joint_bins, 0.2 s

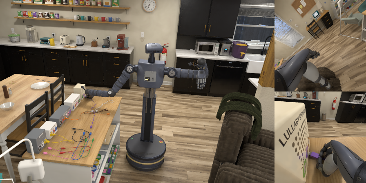R joints 22 30 109 61 -77 -66 121, -42 -774 -1, -20 -49 -85, -92 38 0, 0, tips 18 36 106, 20 53 108, 6 44 66, -10 42 58, -22 41 53. L joints 8 89 34 111 91 -95 20, 410 452 472, 0 0 -100, -100 0 0, 96, tips 15 12 123, 21 -106 124, 4 -106 125, -13 -107 122, -28 -104 102. Torso joints 800. Base. Camera 2229 90 1198, -90 -10 -42, -12 99 4

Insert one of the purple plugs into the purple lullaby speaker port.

130 126 127 136 129 126 122 1 128 128 129 128 128 128 128 128 129 128 128 128 128 128 128 128 128 128 128 128 128 128 255 128 128 128 128 128 128 128 128 128 128 128 128 128 128 128 128 128 128 128
